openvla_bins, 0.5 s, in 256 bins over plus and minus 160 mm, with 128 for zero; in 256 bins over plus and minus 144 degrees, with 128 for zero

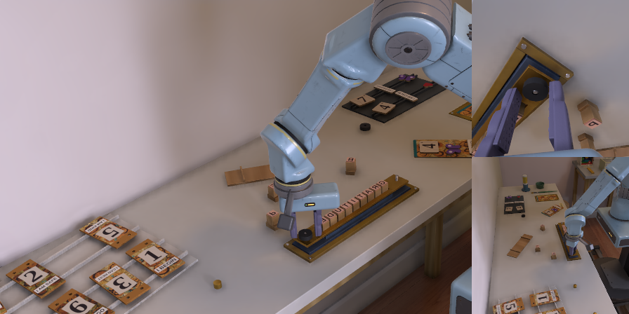R 111 134 1239, 11 86 50, -99 9 5, 32. Camera 788, -11 -86 -50

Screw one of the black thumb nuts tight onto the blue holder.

135 132 118 122 81 100 114
